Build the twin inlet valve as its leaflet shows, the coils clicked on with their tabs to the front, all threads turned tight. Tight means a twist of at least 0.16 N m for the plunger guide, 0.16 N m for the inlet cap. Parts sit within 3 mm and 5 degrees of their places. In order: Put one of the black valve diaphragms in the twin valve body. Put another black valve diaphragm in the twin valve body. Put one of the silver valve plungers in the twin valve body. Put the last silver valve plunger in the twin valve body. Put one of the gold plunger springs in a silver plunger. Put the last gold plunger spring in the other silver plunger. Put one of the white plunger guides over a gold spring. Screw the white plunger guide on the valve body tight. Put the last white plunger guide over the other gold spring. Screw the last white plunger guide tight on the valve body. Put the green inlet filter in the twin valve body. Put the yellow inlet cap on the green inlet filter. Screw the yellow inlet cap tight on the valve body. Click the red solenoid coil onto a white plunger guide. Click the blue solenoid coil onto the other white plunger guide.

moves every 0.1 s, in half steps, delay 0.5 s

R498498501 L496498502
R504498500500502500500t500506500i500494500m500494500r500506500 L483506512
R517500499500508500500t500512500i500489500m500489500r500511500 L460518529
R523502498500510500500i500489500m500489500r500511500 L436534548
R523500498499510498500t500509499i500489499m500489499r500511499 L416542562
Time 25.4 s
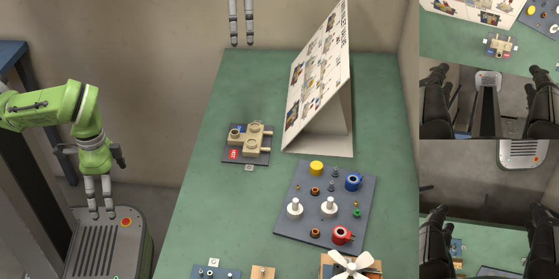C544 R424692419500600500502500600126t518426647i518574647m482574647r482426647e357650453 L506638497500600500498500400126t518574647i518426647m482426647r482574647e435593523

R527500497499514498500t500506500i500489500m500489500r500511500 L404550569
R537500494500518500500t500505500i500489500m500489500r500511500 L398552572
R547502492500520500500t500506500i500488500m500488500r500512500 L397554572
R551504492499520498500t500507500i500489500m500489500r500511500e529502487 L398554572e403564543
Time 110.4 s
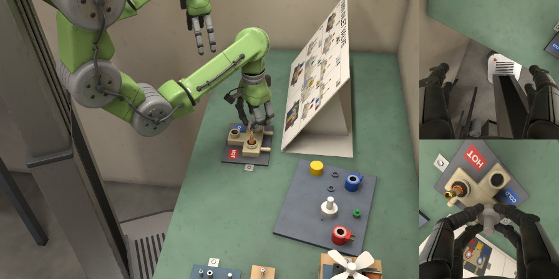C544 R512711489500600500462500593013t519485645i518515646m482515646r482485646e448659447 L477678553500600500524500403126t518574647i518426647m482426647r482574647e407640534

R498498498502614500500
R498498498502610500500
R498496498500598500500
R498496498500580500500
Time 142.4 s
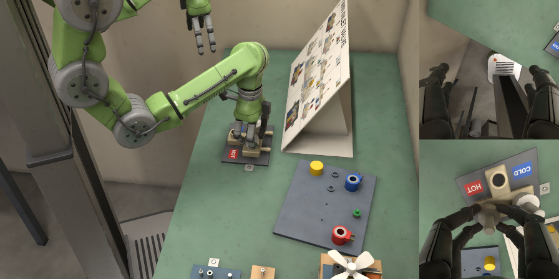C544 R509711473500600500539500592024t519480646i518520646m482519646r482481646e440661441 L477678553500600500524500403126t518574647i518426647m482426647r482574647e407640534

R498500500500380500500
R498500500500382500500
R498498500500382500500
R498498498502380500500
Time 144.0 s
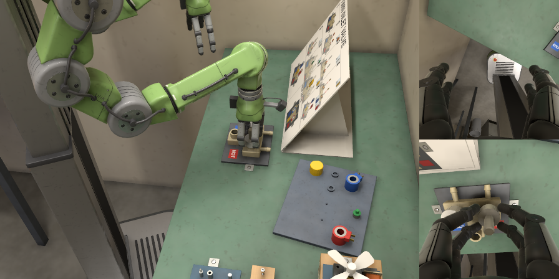C544 R508711473500600500482500402027t518478647i518522647m482522647r482478647e439652441 L477678553500600500524500403126t518574647i518426647m482426647r482574647e407640534

Ri500495500r500505500
Rt500506500i500495500m500494500r500505500
Rt500501500i500495500m500500499r500501500
R498498498500506500500t500505498i500494498m500492497r500507498
R498500498500528500500t500511495i500485494m500483493r500516494
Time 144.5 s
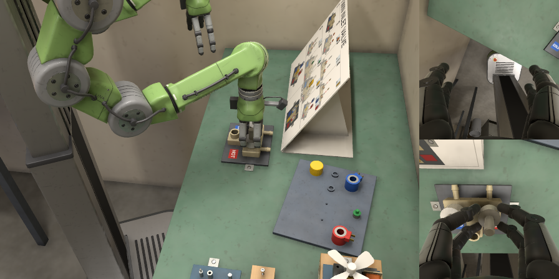C544 R509711473500600500483500401023t518481647i518520647m482520647r482480647e439652441 L477678553500600500524500403126t518574647i518426647m482426647r482574647e407640534

R498500500500556500500t500514494i500483492m500480492r500519492
R498498500500586498500m500483493
R498498500500608498500
R498498500500618500500i500483493m500482493r500518493
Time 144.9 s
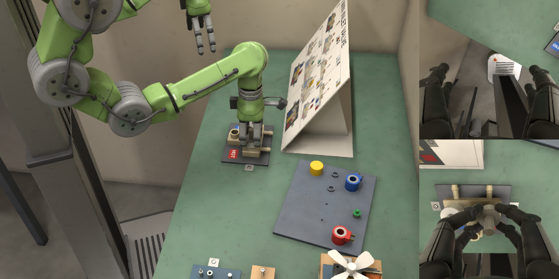C544 R509711473500600500481500402017t518483647i518517647m482518647r482482647e439652441 L477678553500600500524500403126t518574647i518426647m482426647r482574647e407640534

R498498500500620500500t500514494i500481491m500480491r500520491
R498498500500620500500t500515493i500478490m500478490r500522490
R498498500500620500500t500516493i500477489m500477490r500523489
R500498500500620500500
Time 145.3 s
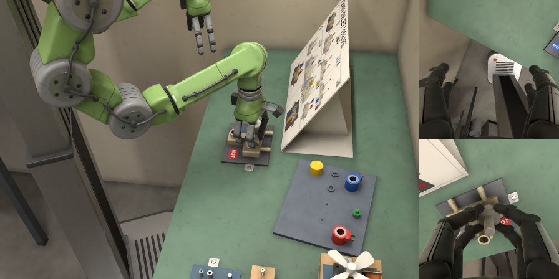C544 R509711473500600500430500428014t518485646i518515646m482516646r482484646e439654441 L477678553500600500524500403126t518574647i518426647m482426647r482574647e407640534

R500498500500620500500
R500496500500622500500
R500496500500622500500
R500498500500620500500
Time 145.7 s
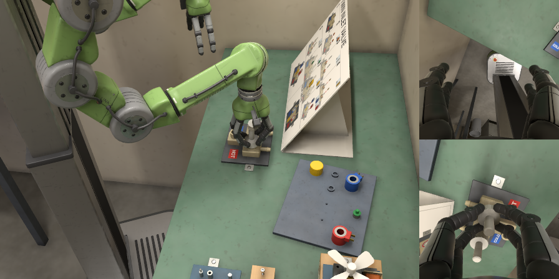C544 R509711473500600500400500508013t519486646i518515646m482515646r482484646e439657441 L477678553500600500524500403126t518574647i518426647m482426647r482574647e407640534

R500498500500620500500
R500496500498620500500
R500496500498620500500
R500498500500620500500
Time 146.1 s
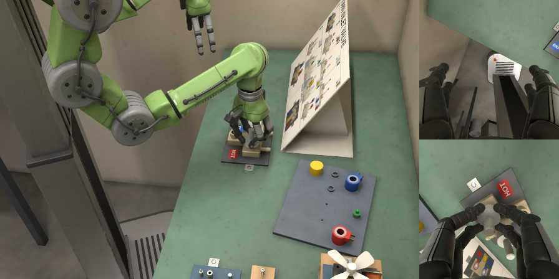C544 R508711473500600500444500583012t519486646i518515646m482515646r482485646e439659441 L477678553500600500524500403126t518574647i518426647m482426647r482574647e407640534

R500496498500622500500
R500496498500622500500
R500498498500618500500
R500496498500604500500
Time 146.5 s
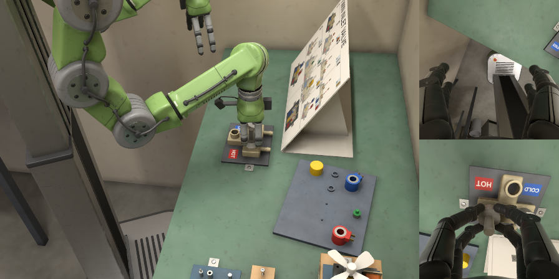C544 R508711473500600500528500596012t519486646i518515646m482515646r482485646e440662441 L477678553500600500524500403126t518574647i518426647m482426647r482574647e407640534

R500496498500586500500
R500496498500552500500
hold
hold
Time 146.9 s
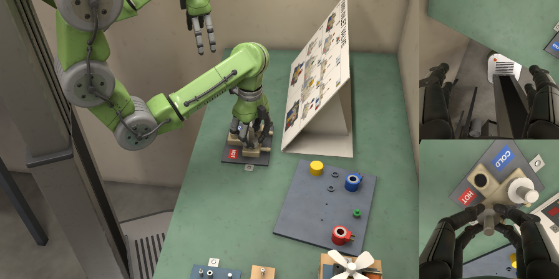C544 R509711473500600500592500539012t519486646i518515646m482515646r482484646e440663441 L477678553500600500524500403126t518574647i518426647m482426647r482574647e407640534

hold
Rt499508497i501488495m501488496r501512495
Rt500499500i500499500m500499500r500501500
Ri500501500m500501500r500499500
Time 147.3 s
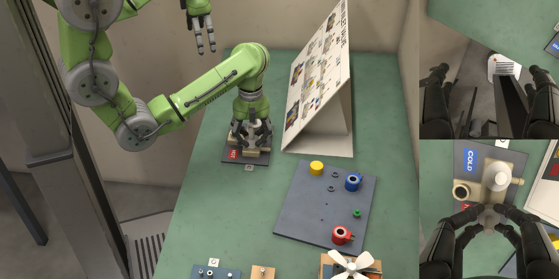C544 R509711473499600500600501499012t519486646i518515646m482515646r482484646e440664441 L477678553500600500524500403126t518574647i518426647m482426647r482574647e407640534

R498498498500494498500t500499500i500502500m500502500r500499500
R498498498500474500500t500499499i500502499r500499499
R498498498500448500500t500498499i500502499m500503499r500499499
R498500498500420500500t500495500i500505500m500505500r500496500
R498500498500398500500t499495500m500506500r500496500
R498500498500390500500t499495500m500504500r500497500
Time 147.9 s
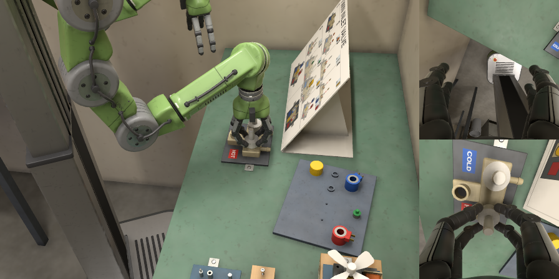C544 R509711473500600500600500500017t519483647i518517646m482517647r482481647e440664441 L477678553500600500524500403126t518574647i518426647m482426647r482574647e407640534

R498500500500388500500t499498500m500501500r500499500
R496498501500388500500r500501500
R498498500500388500500t500501500
R498500500500386500500
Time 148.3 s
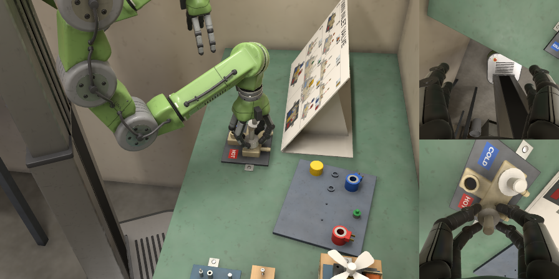C544 R509711473500600500590500543024t519480646i518520646m482520646r482479646e440664441 L477678553500600500524500403126t518574647i518426647m482426647r482574647e407640534

R498500498500388500500
R498498498500388500500
R498498498500388500500
R498498500500388500500
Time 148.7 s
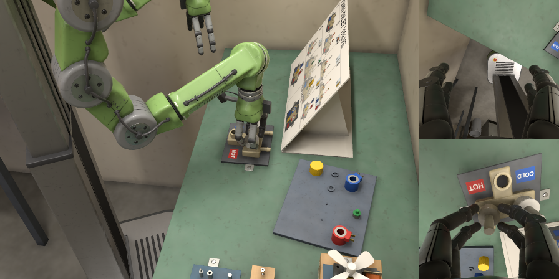C544 R509711473500600500530500596029t518477646i518522646m482522646r482478646e440662441 L477678553500600500524500403126t518574647i518426647m482426647r482574647e407640534

R498500500500386500500
R500500500500386500500
R498498498500388500500
R498498498502388500500
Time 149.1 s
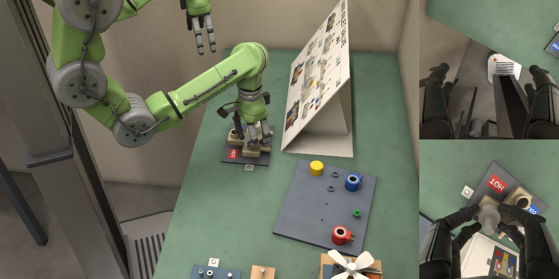C544 R509711473500600500449500586028t518478646i518522646m482522646r482478646e440660441 L477678553500600500524500403126t518574647i518426647m482426647r482574647e407640534

R498500500502388500500
R498500500500388498500
R498498500500388498500
R498498498500388500500
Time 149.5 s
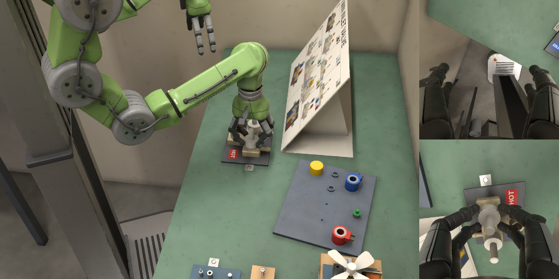C544 R509711473500600500401500510028t518478646i518522646m482522646r482478646e439658441 L477678553500600500524500403126t518574647i518426647m482426647r482574647e407640534

R500498498500390500500
R498500498500402500500
R498498500500420500500
R498500500500452500500
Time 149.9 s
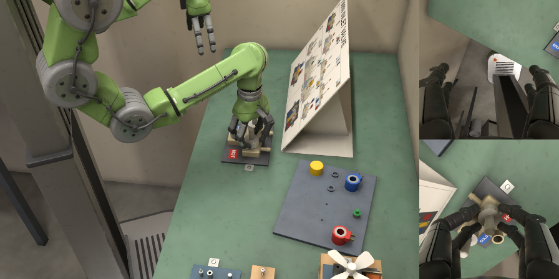C544 R509711473500600500425500434028t518478646i518522646m482522646r482478646e439656441 L477678553500600500524500403126t518574647i518426647m482426647r482574647e407640534

hold
Re496488499
R498498498500500500500
hold
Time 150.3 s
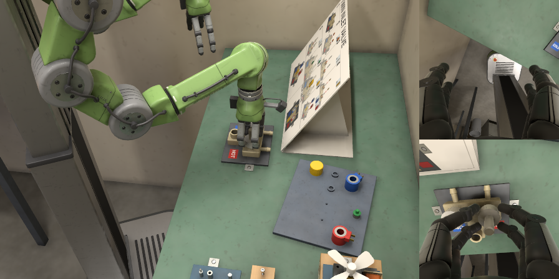C544 R508711473500600500487500401028t518478646i518522646m482522646r482478646e439654441 L477678553500600500524500403126t518574647i518426647m482426647r482574647e407640534

hold
Rt500502500i500498500m500498500r500502500
Rt500504500i500496500m500496500r500504500
Rr500504500
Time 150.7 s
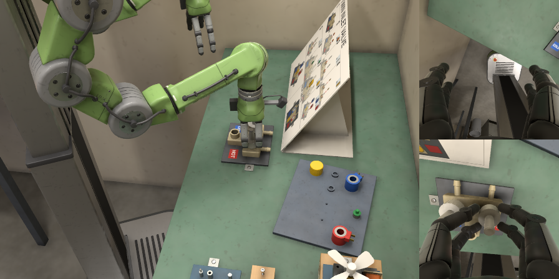C544 R509711473500600500495500400028t518478646i518522646m482522646r482478646e439653441 L477678553500600500524500403126t518574647i518426647m482426647r482574647e407640534

Rt500504500i500496500m500496500r500504500
Rt500504500i500496500m500496500r500505500
R500500500500504500500t500504500i500496500m500496500
R500500500500526500500t500499500i500499500m500501500r500499500
R498500498500552498500t500505498i500491497m500491497r500509497
R498500498500580498500t500512495i500483493m500481492r500518492
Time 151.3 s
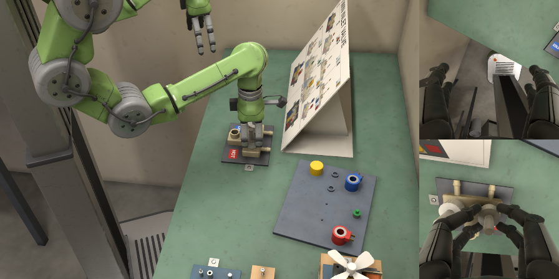C544 R509711473500600500495500400022t518481646i518519646m482519646r482481646e439653441 L477678553500600500524500403126t518574647i518426647m482426647r482574647e407640534

R500500500500602500500t500518492i500477489m500475488r500525488
R500500500502612500500m500478490
R500498500500612500500m500478490r500522490
R500498500500612500500t500514494
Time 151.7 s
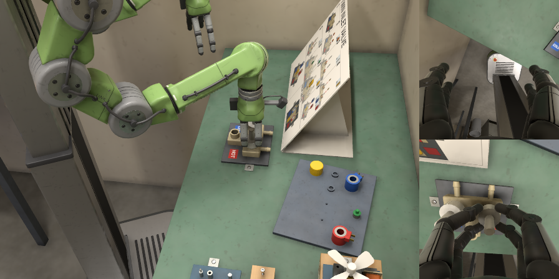C544 R509711473500600500482500402019t518482647i518517647m482518647r482483647e439653441 L477678553500600500524500403126t518574647i518426647m482426647r482574647e407640534

R500498498500612500500
R500498498500612500500
R500498500500614500500
R500498500500614500500
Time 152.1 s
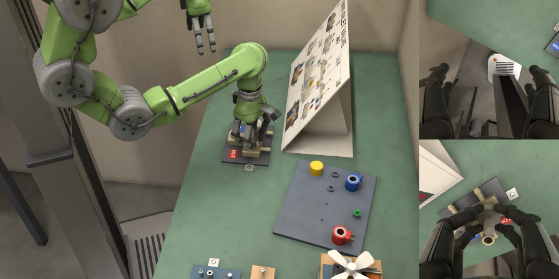C544 R509711473500600500427500432013t519485645i518515645m482515645r482485646e439655441 L477678553500600500524500403126t518574647i518426647m482426647r482574647e407640534

R500498498500612500500
R500498498500612500500
R498498500500614500500
R498498500500612500500
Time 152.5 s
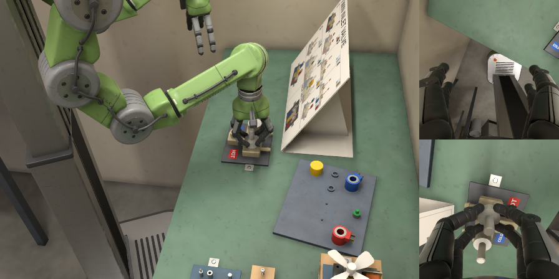C544 R509711473500600500400500507013t519485645i518515645m482515645r482485646e439658441 L477678553500600500524500403126t518574647i518426647m482426647r482574647e407640534

R500498498500612500500
R500498498500612500500
R498498498500614500500
R498498500500612500500
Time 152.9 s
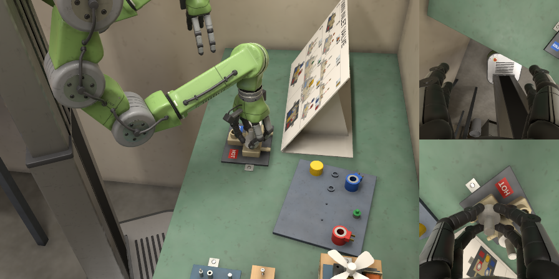C544 R509711473500600500447500585013t519485645i518515645m482515645r482486646e439660441 L477678553500600500524500403126t518574647i518426647m482426647r482574647e407640534

R500498500500612500500
R500498498500612500500
R498498498500610500500
R498498500500600500500
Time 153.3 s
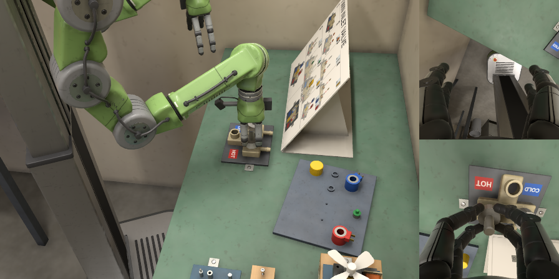C544 R509711473500600500516500599013t519485645i518515645m482515645r482485646e440662441 L477678553500600500524500403126t518574647i518426647m482426647r482574647e407640534

R498498500500582500500
R498498498500548500500
hold
hold
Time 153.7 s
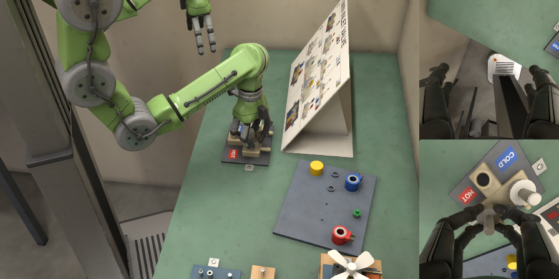C544 R509712473500600500589500546013t519485645i518515645m482515645r482485646e440664441 L477678553500600500524500403126t518574647i518426647m482426647r482574647e407640534

hold
Rt499507497i501489496m501489496r501511496
Rt500499500i500499500m500499500r500501500
Ri500501500m500501500r500499500
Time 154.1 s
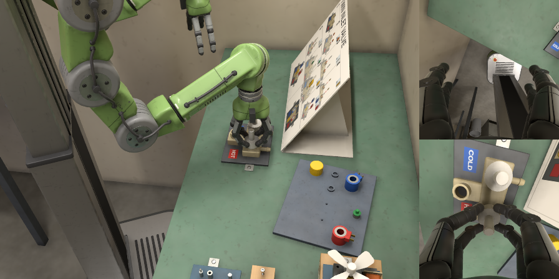C544 R509712473500600500600500500013t519485645i518515645m482515645r482485646e440664441 L477678553500600500524500403126t518574647i518426647m482426647r482574647e407640534

R498498500500496500500t500499500i500501500m500501500r500499500
R498498500500474500500t500499500i500502500m500502500r500499500
R498498500500444500500t500498500i500502500m500502500r500498500
R498500500500414500500t500497499i500502499m500503499r500498499
R498500498500392500500t500498500
R498498498500384500500t500499500
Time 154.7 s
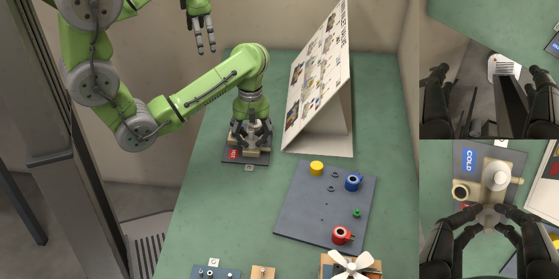C544 R509711473500600500600500499017t519483646i518516646m482516646r482483646e440664441 L477678553500600500524500403126t518574647i518426647m482426647r482574647e407640534

R498498500500382500500i500501500m500501500r500499500
R498500500500380500500m500501501
R498500498500378500500t499499501i500501501
R500498498500380500500i500502501m500501501r500498501
